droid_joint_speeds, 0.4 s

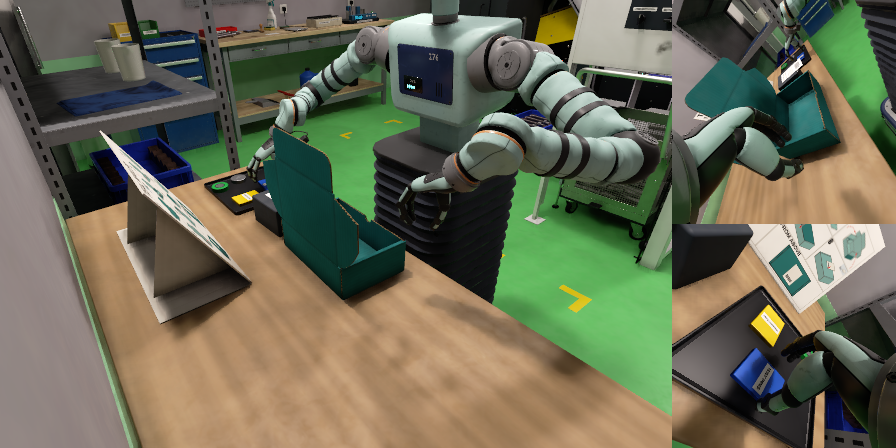R joints 19 57 -28 125 51 -99 85, 434 -299 841, -2 -14 -99, 99 -13 0, 66, tips 13 0 105, 18 79 106, 4 79 105. L joints 20 68 -2 106 129 -91 -19, 432 327 966, 3 -8 -100, -37 93 -9, 30, tips 12 -18 104, 18 -60 105, 3 -60 105. Torso joints 250. Base. Camera 926 765 1355, -49 -70 -52, -81 59 -4

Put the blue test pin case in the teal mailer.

[-0.04, -0.05, -0.06, -0.10, -0.16, 0.14, -0.06, 0.35, 0.000, 0.029, 0.001, 0.000, -0.016, 0.001, 0.000, -0.010, 0.000, 0.00, 0.00, 0.00, 0.00, 0.00, 0.00, 0.00, 0.63, 0.000, 0.000, 0.000, 0.000, 0.000, 0.000, 0.000, 0.000, 0.000, 0.000, 0.000, 0.000, 0.000]
